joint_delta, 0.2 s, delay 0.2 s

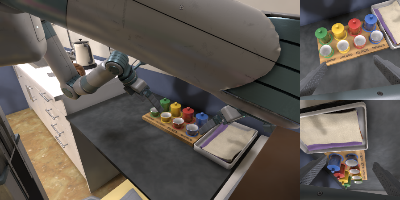R joints 62 39 -90 71 -66 50 103, 650 -181 913, 0 60 -80, -100 0 0, 128. L joints 11 9 -51 123 -16 -106 56, 476 49 952, 54 10 -84, 18 -98 0, 128. Torso joints 920. Base. Camera 187 -599 1331, 36 82 -45, 91 -42 -4

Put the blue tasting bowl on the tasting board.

done
